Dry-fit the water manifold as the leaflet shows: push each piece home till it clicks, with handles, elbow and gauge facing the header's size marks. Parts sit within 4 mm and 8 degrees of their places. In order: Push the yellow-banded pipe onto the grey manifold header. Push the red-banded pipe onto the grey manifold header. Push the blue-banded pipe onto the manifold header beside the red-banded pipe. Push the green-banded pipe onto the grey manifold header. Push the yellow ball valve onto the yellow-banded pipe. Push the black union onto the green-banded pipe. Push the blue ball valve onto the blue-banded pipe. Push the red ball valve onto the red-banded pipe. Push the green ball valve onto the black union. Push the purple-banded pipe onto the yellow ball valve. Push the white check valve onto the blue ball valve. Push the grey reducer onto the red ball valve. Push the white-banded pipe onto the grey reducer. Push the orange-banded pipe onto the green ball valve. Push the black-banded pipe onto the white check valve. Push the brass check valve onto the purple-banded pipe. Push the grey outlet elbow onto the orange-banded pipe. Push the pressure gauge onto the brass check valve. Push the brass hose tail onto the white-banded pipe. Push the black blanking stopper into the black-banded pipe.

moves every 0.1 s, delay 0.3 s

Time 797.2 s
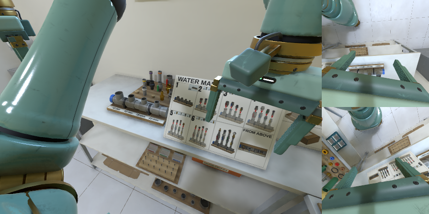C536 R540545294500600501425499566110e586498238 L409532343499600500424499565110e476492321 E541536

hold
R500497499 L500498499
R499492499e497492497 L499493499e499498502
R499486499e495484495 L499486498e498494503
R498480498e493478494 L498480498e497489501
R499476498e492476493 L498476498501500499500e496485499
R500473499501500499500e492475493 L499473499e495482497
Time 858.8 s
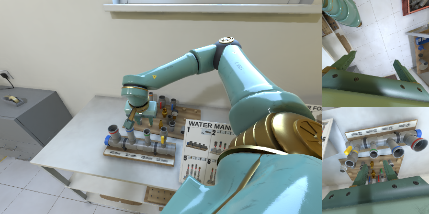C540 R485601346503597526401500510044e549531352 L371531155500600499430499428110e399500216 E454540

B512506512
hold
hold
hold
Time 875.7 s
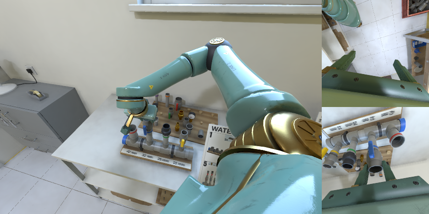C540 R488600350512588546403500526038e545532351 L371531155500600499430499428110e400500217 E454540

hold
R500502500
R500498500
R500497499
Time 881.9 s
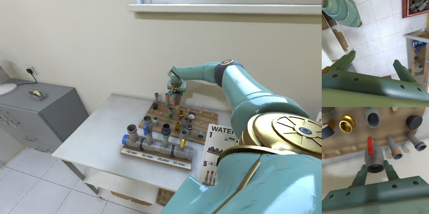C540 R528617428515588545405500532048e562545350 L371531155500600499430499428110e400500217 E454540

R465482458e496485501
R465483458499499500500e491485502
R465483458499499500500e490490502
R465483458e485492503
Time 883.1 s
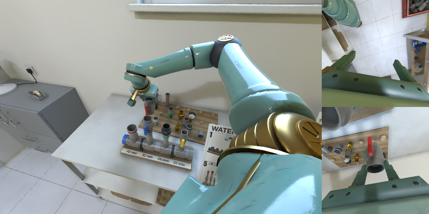C540 R484595376513588545404500528048e547529351 L371531155500600499430499428110e400500216 E454540

R468487461500499500500
R476495471
R489505486
R498509497
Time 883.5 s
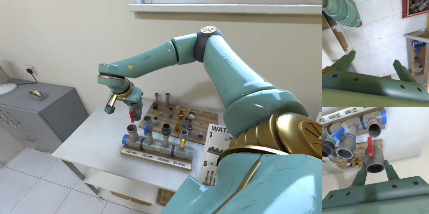C540 R470588359512588546403500526048e532523349 L371531155500600499430499428110e400500217 E454540

R501505500
R501501500
hold
hold
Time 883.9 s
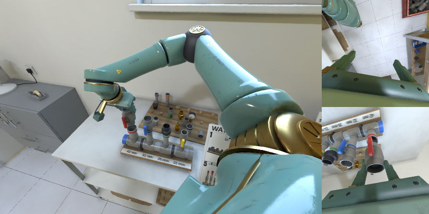C540 R467591355512588545403500526048e528524348 L371531155500600499430499428110e400500216 E454540

R500509499
R499518498501499499500
R499519498
R500515498
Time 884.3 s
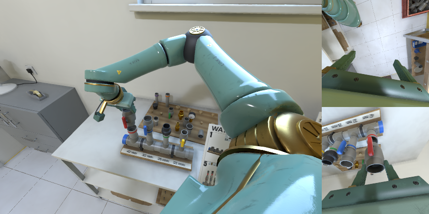C540 R467592355512588545403500526048e527525348 L371531155500600499430499428110e400500217 E454540

R501513499
R501514499
R500515499
R500514499
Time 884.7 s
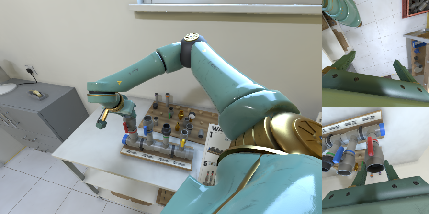C540 R466599355513588547403501525048e525529348 L371531155500600499430499428110e400500217 E454540

R500508499
hold
hold
R500502499
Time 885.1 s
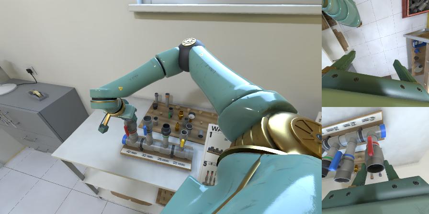C540 R466603355512588547403500525048e524532349 L371531155500600499430499428110e400500217 E454540

R501498499
hold
hold
hold
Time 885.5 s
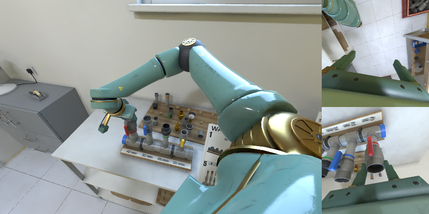C540 R467603355512588546403500525048e525531349 L371531155500600499430499428110e400500216 E454540

hold
R500498499500500499516
hold
hold
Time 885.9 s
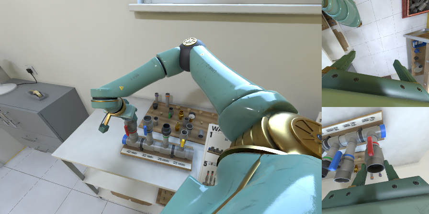C540 R467603355512588546403500525048e525531349 L371531155500600499430499428110e400500216 E454540

hold
R501497500
R502486501
R505477505499500500484e511490501
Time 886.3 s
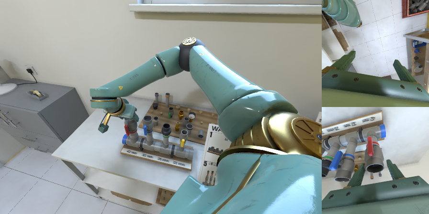C540 R467603355512588546403501525064e525531349 L371531155500600499430499428110e400500217 E454540

R517482519498501501500e528496505
R530494533496502501500
R536505540496502501500
R536512540496501502500
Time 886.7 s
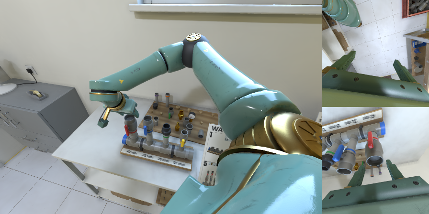C540 R470596359512588545403501525048e531529350 L371531155500600499430500428110e400500217 E454540

R535517538496501502500
R534519536496502501500
R534520537496502501500
R534521537496501501500
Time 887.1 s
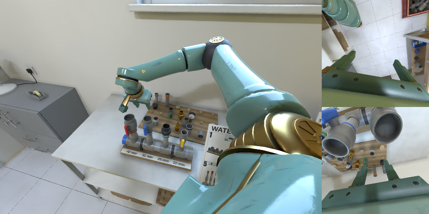C540 R485601375511591539404500527048e548533351 L371531155500600499430500428110e400500217 E454540

R533524536497501501500
R532527534497501501500
R530530533497502502500
R529531532497502502500
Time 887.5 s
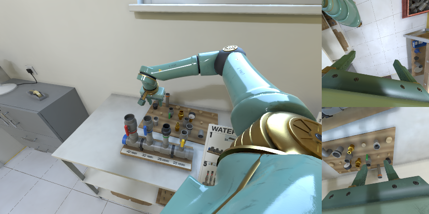C540 R499610391511594533404501529048e558538350 L371531155500600499430499428110e400500217 E454540

R529532531497501501500
R528531530497501501500
R523527526497501501500
R518521521
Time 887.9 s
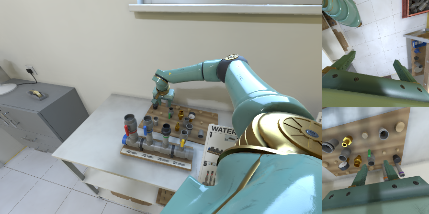C540 R512624405510596528405500531048e561545350 L371531155500600499430499428110e400500217 E454540

R510511512500500501500
hold
R500500499500500500500
hold
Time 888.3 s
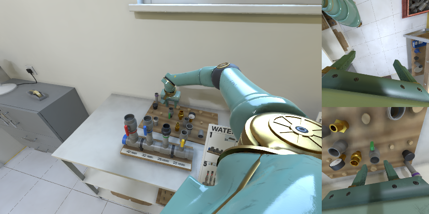C540 R520633414509597524405500532048e558550350 L371531155500600499430499428110e400500216 E454540

hold
R500511500
R500522500
R500523500
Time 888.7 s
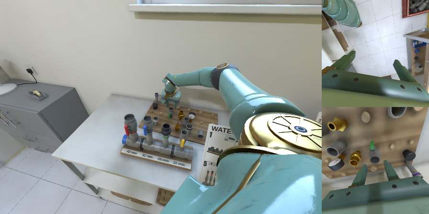C540 R520633414509597524405500532048e558550350 L371531155500600499430499428110e400500217 E454540

R500517500
R500509499
R500503499
hold
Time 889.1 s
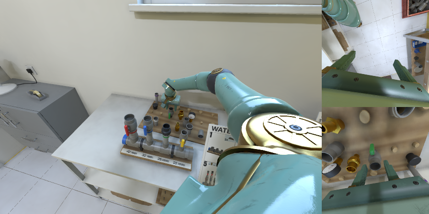C540 R520642414509597524405501532048e554555350 L371531155500600499430499428110e400500216 E454540

R500500500500501501460
R500500500500501500460
R501499500500500500460
R501500499500500500490
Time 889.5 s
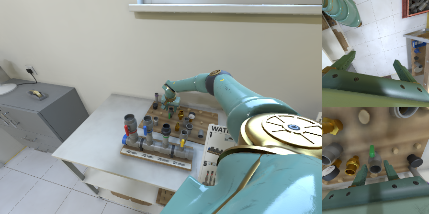C540 R520643414508597524406500533048e554556350 L371531155500600499430499428110e400500217 E454540

R501497500500500500490
R500486500500500500490
R500472498
R498461488500499500500
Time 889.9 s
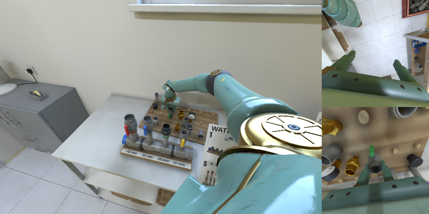C540 R520642414508597524406500533032e554556350 L371531155500600499430499428110e400500217 E454540

R496456477
R495459466
R494463460499499500500
R492465457
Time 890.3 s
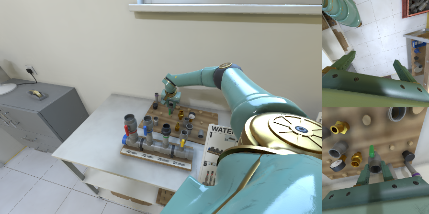C540 R519628409508596525405500532032e563547349 L371531155500600499430499428110e400500217 E454540

R492465455499499500500
R493466456499498499500
R493466456
R492466456499499500500
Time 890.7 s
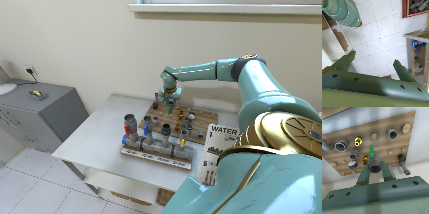C540 R516612392507596525405499531032e574541346 L371531155500600499430499428110e400500217 E454540

R492465455499499500500
R492465455
R492466456500499499500
R492466456500498499500
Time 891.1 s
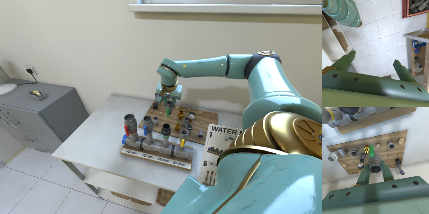C540 R513598373507597525404499528032e579538343 L371531155500600499430499428110e400500217 E454540

R493467456e492485502
R493470458499499500500e490482502
R493476462499499500500e488484503
R496491475
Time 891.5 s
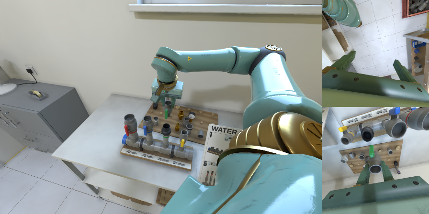C540 R510584355507596526404500527032e578533343 L371531155500600499430499428110e400500217 E454540

R499505491
R500508499
hold
R500499499
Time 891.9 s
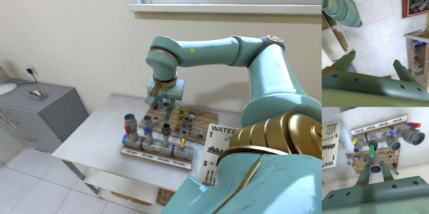C540 R508579344507597525403500526032e575529344 L371531155500600499430499428110e400500217 E454540

hold
hold
hold
R501509498501499500500
